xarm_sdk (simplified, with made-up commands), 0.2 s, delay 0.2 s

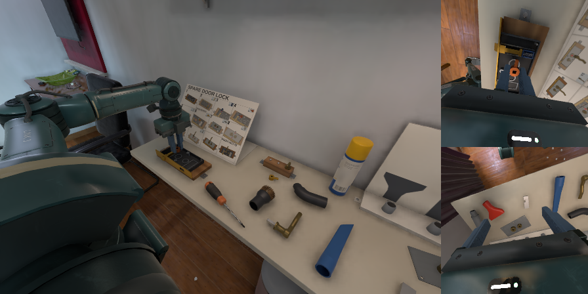R 389 -148 207, 0 0 -100, 0 100 0, 110. L 371 557 62, 0 0 -100, 100 5 0, 19. Base. Head 45 35. Camera 92 62 452, 58 57 -58, 70 -71 0
right.set_servo_cartesian([389.3, -148.1, 206.8, 179.8, 0.1, 180.0])
right.set_gripper_position(850)
left.set_servo_cartesian([371.0, 557.3, 61.9, -179.9, 0.1, 92.7])
left.set_gripper_position(150)
base.move(0.0, 0.0, 0.0)
head.move(44.7, 35.4)

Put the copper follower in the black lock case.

right.set_servo_cartesian([389.3, -148.2, 206.7, 179.8, 0.1, 180.0])
left.set_servo_cartesian([371.1, 557.2, 54.2, -179.9, 0.0, 94.1])
left.set_gripper_position(117)
base.move(0.1, 0.0, 0.0)
